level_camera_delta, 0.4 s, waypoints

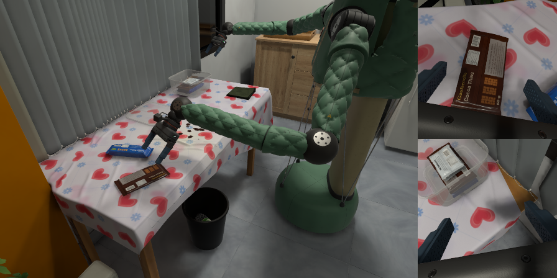R 4 493 1900, -59 71 -38, -55 0 84, 101. L -235 580 801, -58 69 -43, -59 0 81, 110. Base. Camera 1430, -1 54 84, 100 3 0

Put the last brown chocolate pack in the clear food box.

R500500500 L472566478500501500500 B500500500
